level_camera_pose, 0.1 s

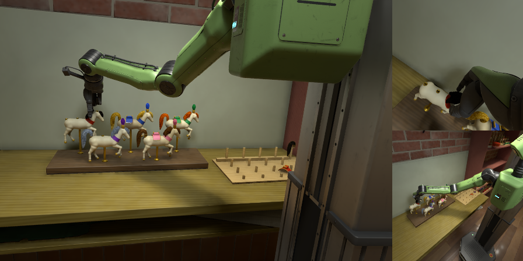R -389 221 1049, -3 100 3, -26 -4 96, 26, tips 14 19 125, 15 75 126, 6 44 72, -10 41 64. Base. Camera 412, 2 25 97, 100 -7 0
R403555512497600503474496596026t500500500i500500500m500500500r500500500 B500500500

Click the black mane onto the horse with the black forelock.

R403552512497600504474496596025m500500501r500500501
